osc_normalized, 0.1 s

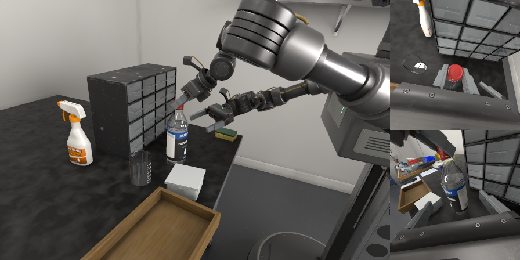R 583 88 147, 60 76 -25, 78 -62 0, 110. L 646 165 235, 69 -6 -72, -9 -100 0, 33. Camera 355 843 483, 28 -86 -42, -93 -35 8

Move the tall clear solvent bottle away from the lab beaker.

[0.000, 0.000, 0.000, 0.000, 0.000, 0.000, -1.00, 0.000, 0.000, 0.000, 0.000, 0.000, 0.000, 0.98]
